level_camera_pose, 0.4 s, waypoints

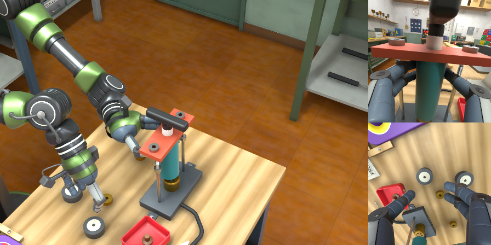R -216 891 645, 0 100 0, -70 0 72, 52, tips 0 -35 146, 12 34 146, -12 34 146. L -38 829 748, 86 0 -51, -51 0 -86, 40, tips 0 30 145, 12 -27 146, -12 -27 146. Base. Camera 1003, 0 71 70, 100 0 0
R446723411500600500430500572052t500500500i500500500m500500500 L490707437586500449449500414040t500500500i500500500m500500500 B500500500

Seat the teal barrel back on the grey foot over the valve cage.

L491707437586500449449500414025t500456478i500536485m500537483
